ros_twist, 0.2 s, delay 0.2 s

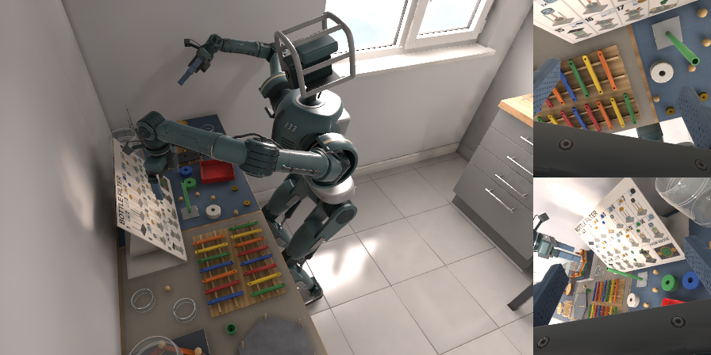R 397 -377 364, 72 62 -31, 30 -68 -67, 110. L 541 109 269, 0 0 -100, -50 -87 0, 110. Base. Camera 496 884 979, -24 -68 -69, -95 32 2

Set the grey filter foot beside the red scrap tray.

right_twist: {linear: {x: 0.195, y: -0.110, z: -0.098}, angular: {x: -0.60, y: 0.13, z: -0.20}}
right_gripper: {position: 0.110}
left_twist: {linear: {x: 0.000, y: 0.000, z: 0.000}, angular: {x: 0.00, y: 0.00, z: 0.00}}
left_gripper: {position: 0.110}
cmd_vel: {linear: {x: 0.000, y: 0.000}, angular: {z: 0.00}}
